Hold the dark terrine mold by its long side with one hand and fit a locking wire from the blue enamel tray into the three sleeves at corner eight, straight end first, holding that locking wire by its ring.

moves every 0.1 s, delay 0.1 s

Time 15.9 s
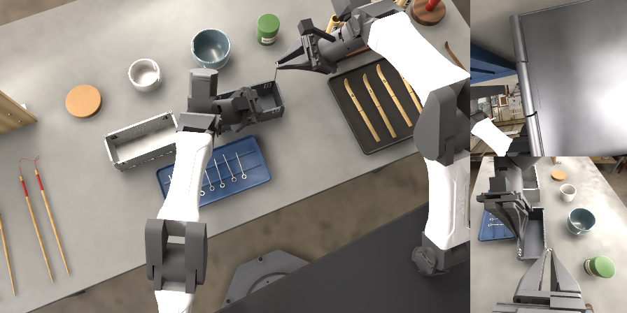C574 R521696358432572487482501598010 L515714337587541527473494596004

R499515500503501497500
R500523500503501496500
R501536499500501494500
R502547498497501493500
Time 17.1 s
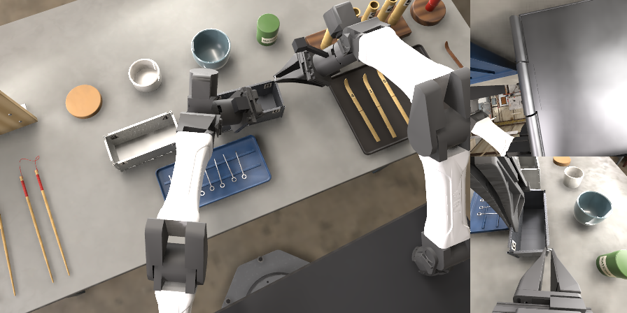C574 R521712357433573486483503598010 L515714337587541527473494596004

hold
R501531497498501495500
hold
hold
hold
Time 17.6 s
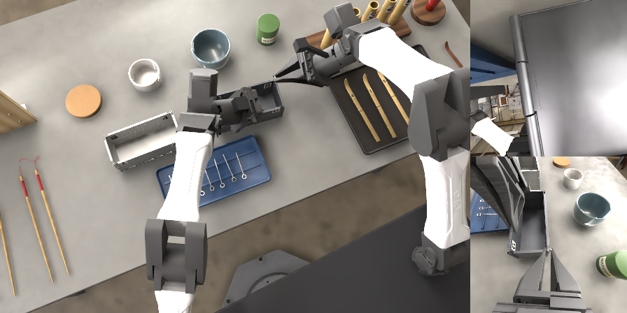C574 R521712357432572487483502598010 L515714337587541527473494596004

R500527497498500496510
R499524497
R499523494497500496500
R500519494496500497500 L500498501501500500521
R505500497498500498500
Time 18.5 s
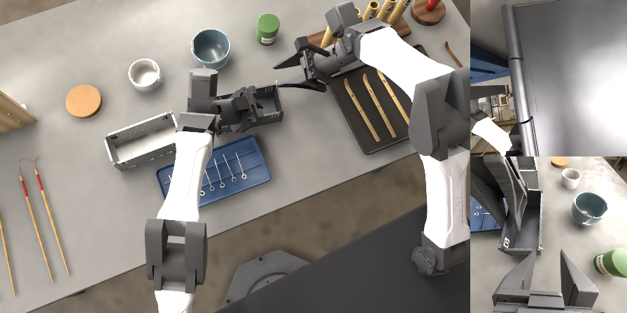C574 R522711359432572488484502599045 L515714337587541527473495596025

R526428504 L497462505510500499506
R519444500 L496448505513501499500
R510464494 L497435504515501498507
L497425505517501498500
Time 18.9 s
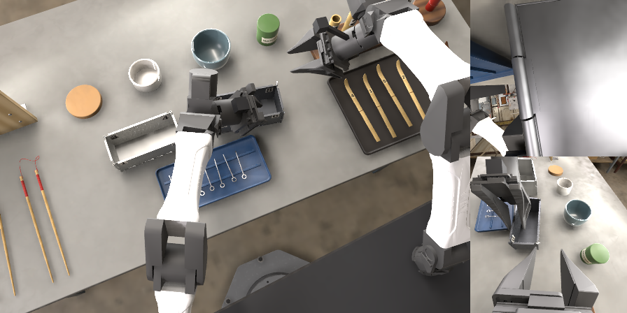C574 R529696362431572491485498599045 L514713337587540527473494596038

L497425503517501498500
R501484496501499502500 L496435501515501498500
L496449499
L496466498
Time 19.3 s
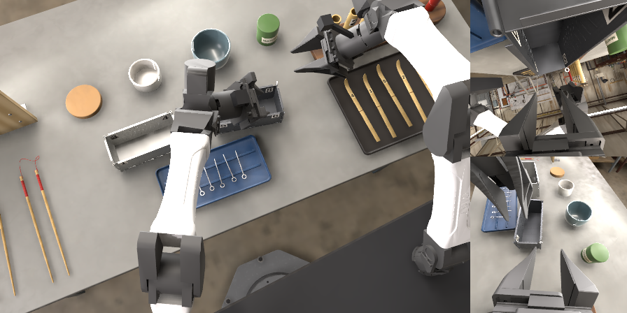C574 R530695360432572488484500599045 L514697337588537531473484595045

hold
L496483499504501499500
L496484499
hold
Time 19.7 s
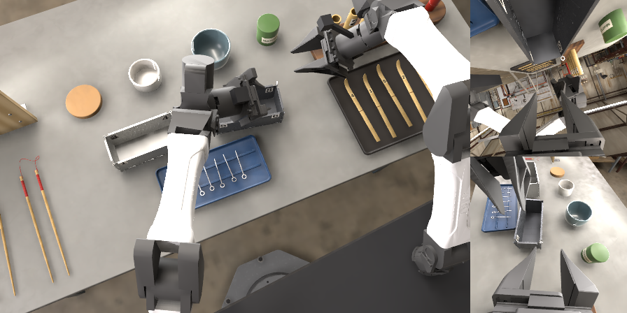C574 R530695360432572488484500599045 L514692337588535532473481594045

hold
hold
hold
hold
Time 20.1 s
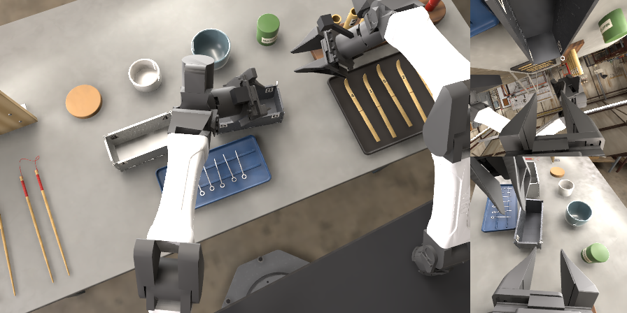C574 R530695360432572488484500599045 L514692337588535532473480594045

hold
hold
hold
hold
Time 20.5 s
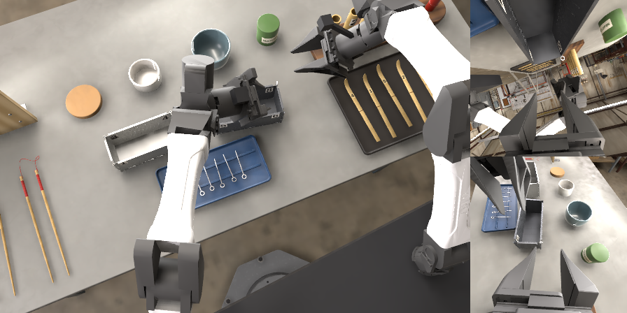C574 R530695360432572488484500599045 L514692337588535532473480594045

done
